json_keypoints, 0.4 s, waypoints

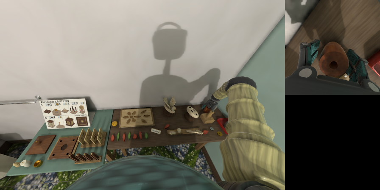R 736 -808 38, 4 -6 -100, -90 -43 -1, 82. Camera 133 -9 915, 72 -7 -69, -9 -100 0
{"arm": {"points": [731.3, -800.3, 157.5, 781.8, -785.7, 38.2, 690.2, -829.7, 37.4]}}

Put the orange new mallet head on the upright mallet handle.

{"arm": {"points": [730.7, -802.4, 155.8, 781.2, -787.6, 36.6, 689.6, -831.5, 35.6]}}
